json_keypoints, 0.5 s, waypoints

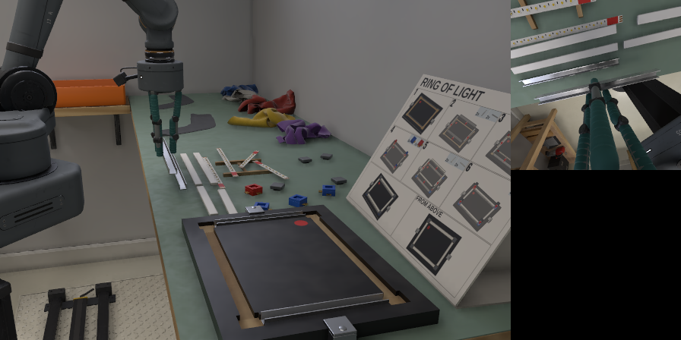R 445 -9 82, 1 2 -100, -25 -97 -2, 27. Base. Camera -425 -749 381, 83 47 -30, 50 -87 0
{"arm": {"points": [443.9, -11.0, 201.8, 450.7, 14.0, 82.3, 438.9, -31.1, 81.3]}, "base": [0.0, 0.0, 0.000]}

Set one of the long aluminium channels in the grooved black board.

{"arm": {"points": [332.3, -167.3, 201.1, 332.2, -143.0, 82.0, 322.3, -180.5, 80.7]}}
